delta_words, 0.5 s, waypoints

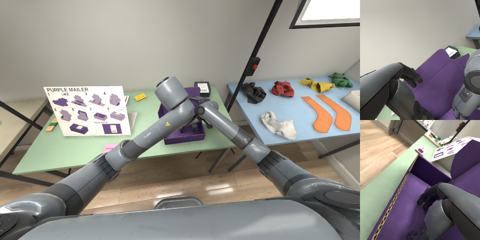R 50 643 420, 0 100 1, -100 0 3, 58, tips 17 9 123, 27 85 125, 6 83 124, -16 83 121. L -16 384 401, -2 98 19, 4 19 -98, 68, tips 17 -6 124, 28 -90 125, 6 -91 125, -16 -89 121. Base. Head -4 52. Camera 662, 0 79 62, 100 0 0

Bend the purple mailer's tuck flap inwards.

R right 2 down 10 tipright 1 close 15t501504501i500495501m500503501r500500500 L right 4 up 21 away 76 tipaway 1 ccw 2 close 11t500495499i500505500m500510500r500506500 B500500500
